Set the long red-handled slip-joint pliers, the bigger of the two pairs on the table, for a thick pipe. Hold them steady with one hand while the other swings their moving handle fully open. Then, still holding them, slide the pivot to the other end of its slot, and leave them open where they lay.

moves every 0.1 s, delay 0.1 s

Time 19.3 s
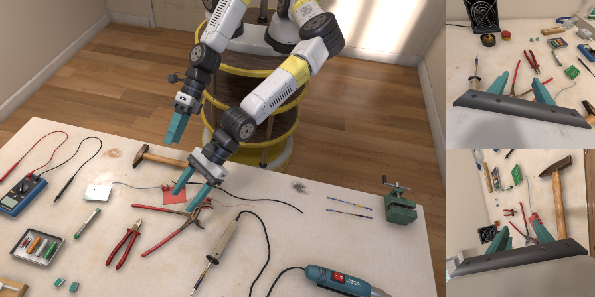C550 R455675395461568438514571569060e523570491 L467686351442564449434500575060e566612443

L500496503
hold
hold
hold
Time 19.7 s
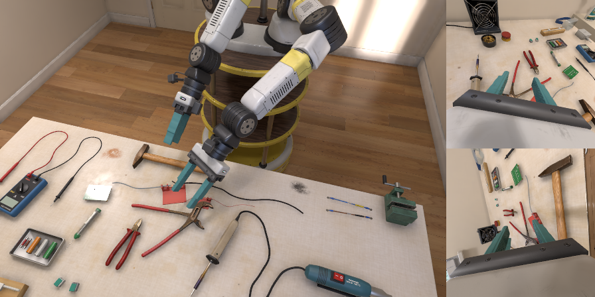C550 R455675395461568438514571569060e523570491 L467684352442564449434500575060e566609444

hold
hold
hold
hold
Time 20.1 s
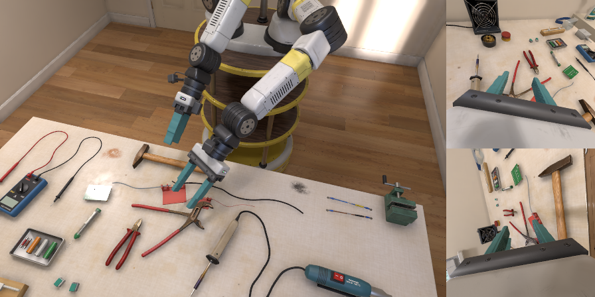C550 R455675395461568438514571569060e523570491 L467684352442564449434500575060e566609444

hold
hold
hold
hold
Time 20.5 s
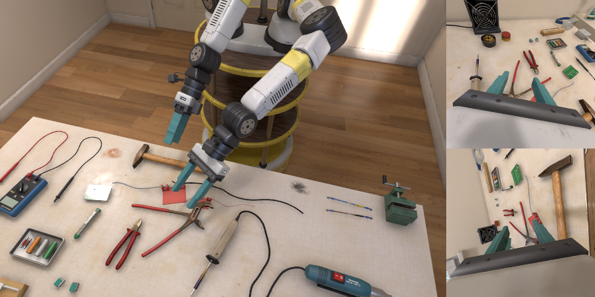C550 R455675395461568438514571569060e523570491 L467684352442564449434500575060e566609444

done
